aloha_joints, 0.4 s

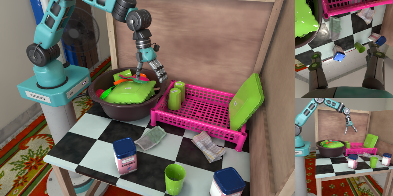R joints -3 32 84 14 48 0, 600 -22 320, 25 -15 -96, 95 -13 27, 106, tips 0 -64 122, 19 62 123, 0 62 123, -19 62 123. Camera 899 -741 775, -32 75 -58, 92 39 -1
[-0.059, 0.563, 1.475, 0.246, 0.839, 0.000, 1.00, 0.000, -0.064, 0.122, 0.019, 0.062, 0.123, 0.000, 0.062, 0.123, -0.019, 0.062, 0.123]

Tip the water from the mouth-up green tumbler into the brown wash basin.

[-0.053, 0.662, 1.454, 0.337, 0.667, 0.501, 1.00, 0.000, -0.064, 0.122, 0.019, 0.062, 0.123, 0.000, 0.062, 0.123, -0.019, 0.062, 0.123]
